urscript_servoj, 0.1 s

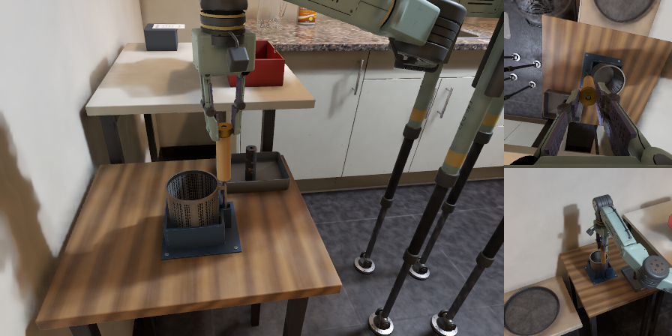R joints -72 105 80 57 -98 -106 81, 693 429 235, 0 0 -100, 93 38 0, 27. Torso joints 618. Base. Camera 627 925 479, 3 -83 -55, -100 -6 3
servoj([-1.2622, 1.8356, 1.4030, 0.9969, -1.7099, -1.8480, 1.4069])
rq_move(198)
set_torso([0.618])
set_base([0.000, 0.000, 0.0000])

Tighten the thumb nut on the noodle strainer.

servoj([-1.2584, 1.8367, 1.4048, 0.9922, -1.7091, -1.8523, 1.4006])
rq_move(255)
set_base([0.000, 0.000, -0.0001])
